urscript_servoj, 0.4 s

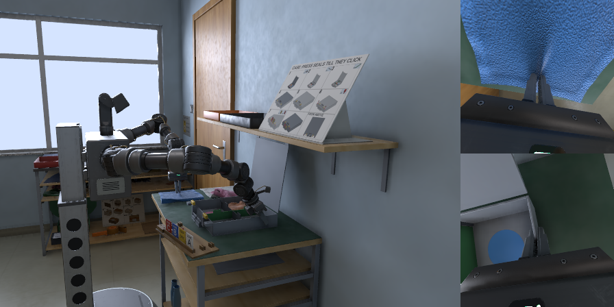R joints 102 50 -122 85 -43 -9 -54, 679 -442 817, 53 -2 -85, -3 -100 0, 4. L joints 110 31 -127 119 -60 3 -101, 457 243 798, 0 0 -100, -100 6 0, 6. Torso joints 616. Base. Camera -53 -1699 1381, 40 90 -17, 91 -40 1
servoj([1.7839, 0.8714, -2.1267, 1.4774, -0.7442, -0.1640, -0.9352]) # right
rq_move(246) # right
servoj([1.9220, 0.5482, -2.2095, 2.0758, -1.0392, 0.0589, -1.7552]) # left
rq_move(241) # left
set_torso([0.616])
set_base([0.000, 0.000, 0.0000])

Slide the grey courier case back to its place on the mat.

servoj([1.7765, 0.8839, -2.1288, 1.3950, -0.7289, -0.1077, -0.9946]) # right
rq_move(255) # right
servoj([1.9137, 0.5459, -2.2135, 2.0695, -1.0375, 0.0530, -1.7581]) # left
rq_move(237) # left
set_base([0.000, 0.000, -0.0001])
